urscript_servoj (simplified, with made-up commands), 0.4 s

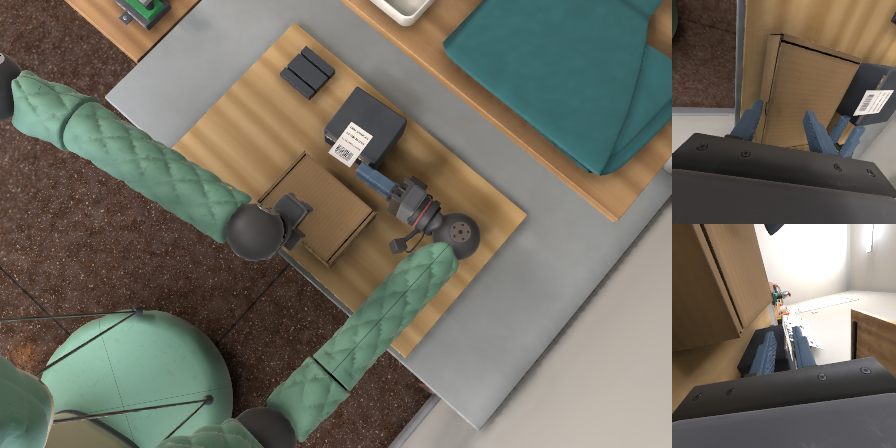R joints 11 15 10 76 103 -97 -1, 717 -313 87, 11 99 0, 0 0 100, 24. L joints 49 7 -89 101 29 -89 -10, 569 -250 94, 34 -8 -94, 92 -20 35, 57. Torso joints 872. Base. Camera 393 -439 1314, 17 10 -98, 49 -87 0
right: servoj([0.1869, 0.2699, 0.1798, 1.3199, 1.7943, -1.6936, -0.0209])
right: rq_move(199)
left: servoj([0.8621, 0.1183, -1.5542, 1.7598, 0.5028, -1.5619, -0.1779])
left: rq_move(122)
set_torso([0.872])
set_base([0.000, 0.000, 0.0000])

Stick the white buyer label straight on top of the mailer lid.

right: servoj([0.1900, 0.2715, 0.1776, 1.3137, 1.7953, -1.6988, -0.0232])
left: servoj([0.9520, 0.0613, -1.4462, 1.6177, 0.7272, -1.5943, -0.3097])
left: rq_move(234)
set_base([0.000, 0.000, 0.0003])
